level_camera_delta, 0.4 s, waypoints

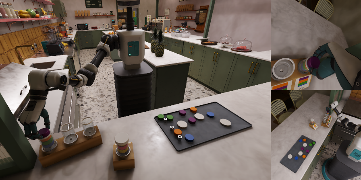R -397 417 412, 0 100 -1, -13 -1 -99, 33, tips 16 22 124, 23 70 125, 5 70 125, -10 43 56, -22 42 51. Base. Camera 580, -1 48 88, 100 2 0

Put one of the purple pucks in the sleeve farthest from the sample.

R500502500500500500505t500496500i500504500m500503500r500500500l500500500 B500500500
